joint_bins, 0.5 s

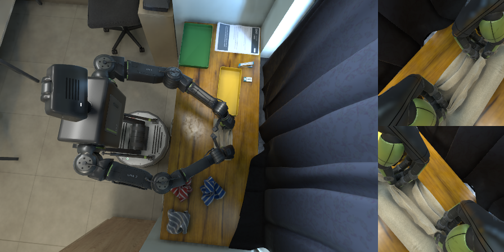R joints 79 15 -95 47 -98 49 -163, 661 -94 777, -16 0 -99, 93 33 -15, 0, tips 16 45 122, 22 56 126, 4 53 125, -13 50 121, -27 52 109. L joints 72 6 -72 41 62 -61 17, 654 51 779, -22 0 -98, -93 30 21, 0, tips 14 -44 122, 20 -55 125, 4 -54 124, -13 -52 122, -27 -53 109. Torso joints 354. Base. Camera 467 -190 1922, -2 20 -98, 100 8 0

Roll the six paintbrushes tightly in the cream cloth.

127 126 129 124 129 128 125 28 126 107 135 128 141 132 128 137 130 128 136 128 128 133 128 128 126 128 123 129 129 125 31 127 148 135 128 116 131 128 120 130 128 120 128 128 120 128 128 128 128 128
